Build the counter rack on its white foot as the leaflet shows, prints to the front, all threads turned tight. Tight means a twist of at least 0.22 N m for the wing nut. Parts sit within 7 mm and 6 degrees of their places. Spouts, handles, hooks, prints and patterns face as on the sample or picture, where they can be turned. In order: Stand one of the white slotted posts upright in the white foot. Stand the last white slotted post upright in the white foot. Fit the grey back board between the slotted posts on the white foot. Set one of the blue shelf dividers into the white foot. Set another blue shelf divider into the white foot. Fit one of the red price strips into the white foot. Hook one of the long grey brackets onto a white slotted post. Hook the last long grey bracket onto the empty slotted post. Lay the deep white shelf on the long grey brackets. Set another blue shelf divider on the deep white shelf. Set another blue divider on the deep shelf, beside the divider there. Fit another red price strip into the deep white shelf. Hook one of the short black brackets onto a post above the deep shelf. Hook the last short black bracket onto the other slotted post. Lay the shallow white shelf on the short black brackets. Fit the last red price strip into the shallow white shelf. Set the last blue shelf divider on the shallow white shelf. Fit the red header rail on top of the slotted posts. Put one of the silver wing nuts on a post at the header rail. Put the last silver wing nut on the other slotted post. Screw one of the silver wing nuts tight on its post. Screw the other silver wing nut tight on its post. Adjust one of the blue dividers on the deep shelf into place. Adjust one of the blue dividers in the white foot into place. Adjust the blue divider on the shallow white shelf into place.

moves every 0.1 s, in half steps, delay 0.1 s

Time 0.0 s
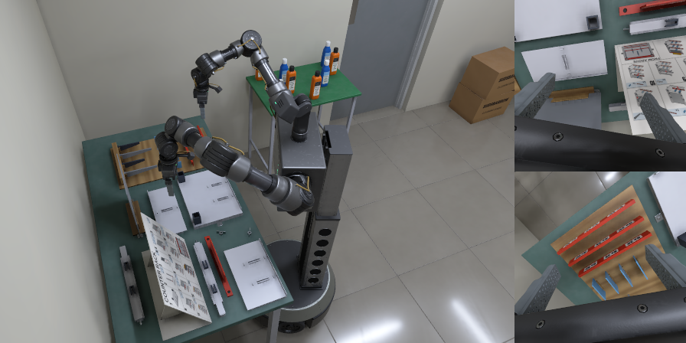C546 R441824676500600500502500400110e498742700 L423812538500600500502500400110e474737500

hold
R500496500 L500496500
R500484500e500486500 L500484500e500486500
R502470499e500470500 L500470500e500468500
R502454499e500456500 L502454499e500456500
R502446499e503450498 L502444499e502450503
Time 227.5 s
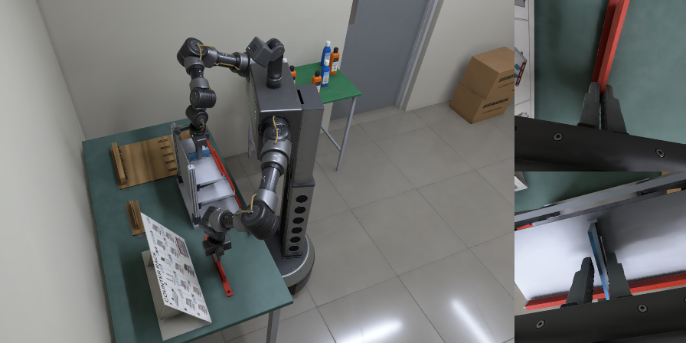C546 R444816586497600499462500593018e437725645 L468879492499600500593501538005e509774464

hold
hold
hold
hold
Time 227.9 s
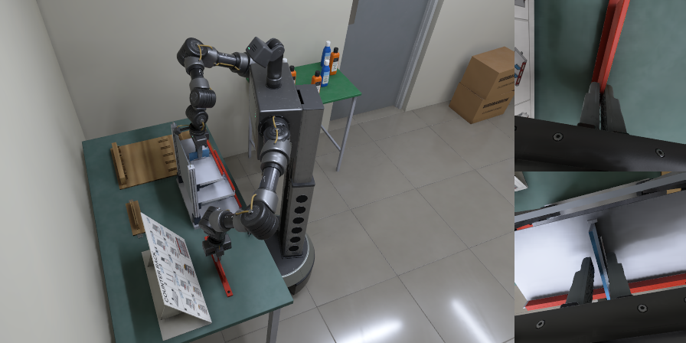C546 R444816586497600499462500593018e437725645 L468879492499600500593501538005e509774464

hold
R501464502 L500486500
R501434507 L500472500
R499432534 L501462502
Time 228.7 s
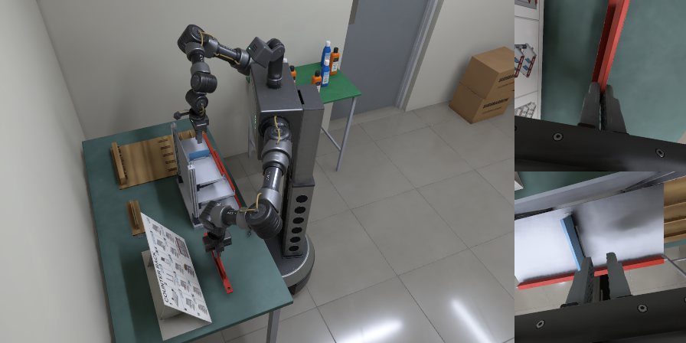C546 R443805599497600498462500592018e437717657 L468872492499600500593501538005e512772463

R492510555
R498504527
hold
hold
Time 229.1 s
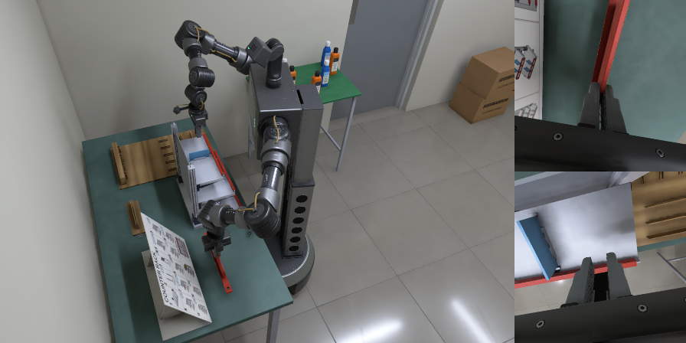C546 R441807609497600498462500593018e433717668 L468872492500600500593500537005e511772463

R500500500
hold
hold
L501496502
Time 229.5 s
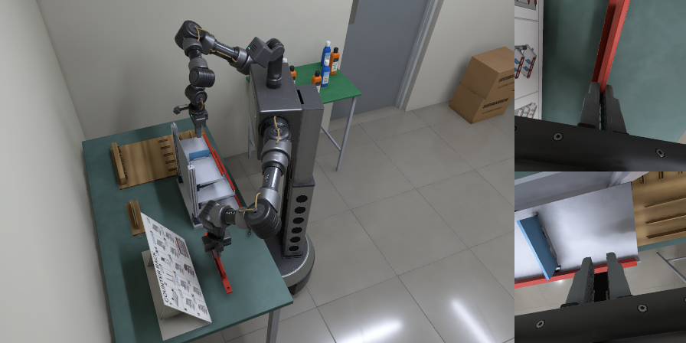C546 R441807609497600499462500593018e433718668 L468872492500600500593500537005e512772463

R501490502e501488502 L501488502e500488500
R501472502e501472502 L500472500e500472500
R501456502e501456502 L500456500e502458499
R501446502e503450500 L500446500e504452499
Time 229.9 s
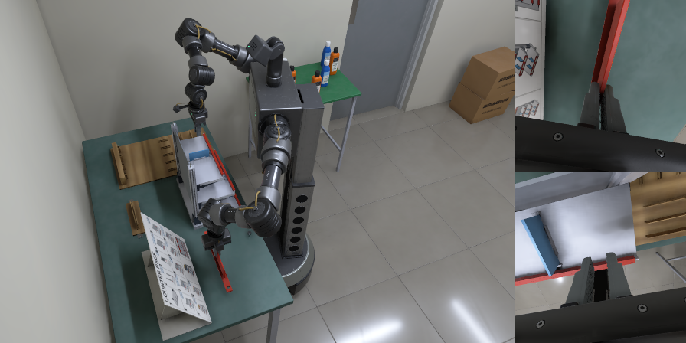C546 R441802609497600499462500593018e433713668 L468867492500600500593500537005e512767463

R501446502e504448502 L501444502e504452499
R500452500e501454502 L500452503e502454499
R500460500e499460498 L500460500e498456501
R500474500e495470497 L500474500e496462501
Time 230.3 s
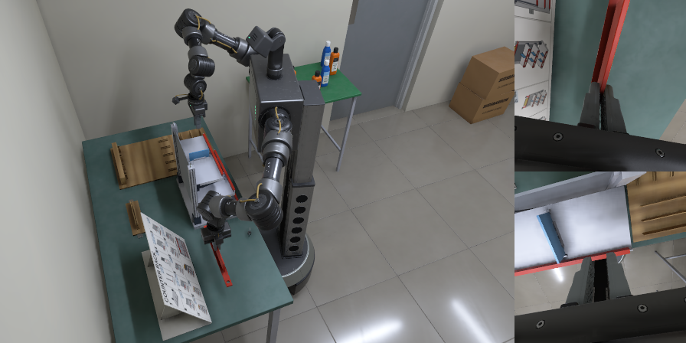C546 R441792609497600499462500593018e433703668 L468857493500600500593501537005e512758463

hold
hold
hold
hold
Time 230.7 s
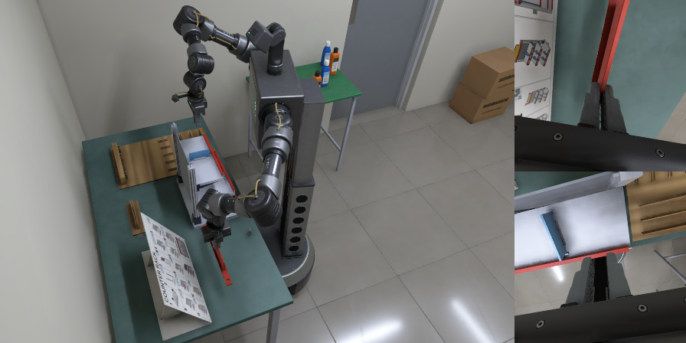C546 R441791609497600499462500593018e433701667 L468856492500600500593501537005e511755463

hold
R493500523 L490480513
R483502549 L475460527
R472504581 L454436536
R465504601 L440422540500498497500
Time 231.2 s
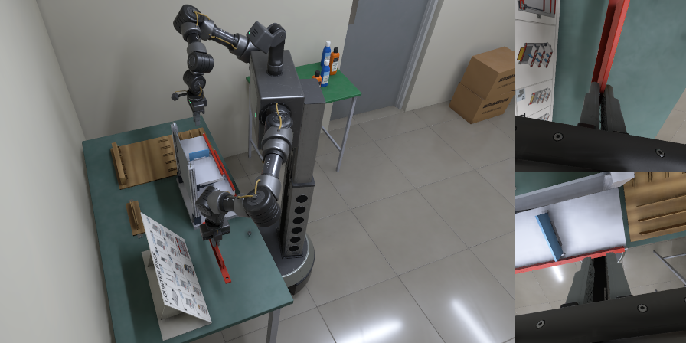C546 R440791612497600499462500592018e432702672 L466853494499600500593501537005e509754464

R462504611 L427412534
R462504611e499504610 L427410527e433448522
R462504608e507506609 L429410523499498498500e433428527
R464504607e512510610 L432408523499498498500e433418534
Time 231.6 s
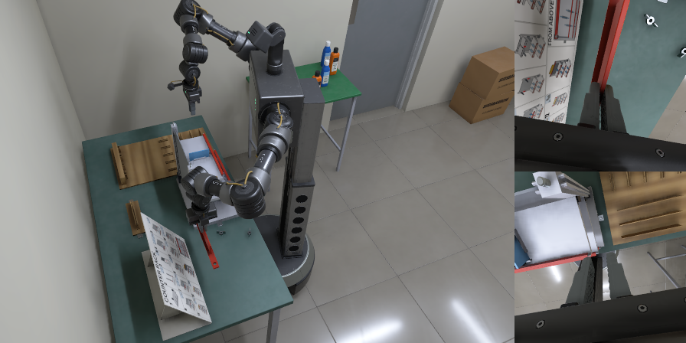C546 R433792633497600498462500593018e430703692 L453836501501600500593499538005e498747467

R465504608e517514609 L435406530e437414539
R463504612e524512606 L441404541499500498500e443410544
R462504614e536500599 L448404551499500498500e450410549
R462506611e541500592 L457406559e457420552
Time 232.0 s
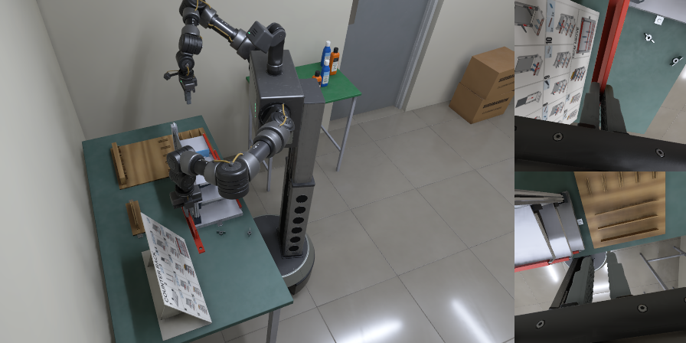C546 R425793654497600498462500592018e433705714 L440818507502600499592499539005e486730474

R464504604e541508585 L463410567e462418555
R468502596 L470414572e466422557
R475502578 L473416577e469430557
R482502555 L478422583e472432562
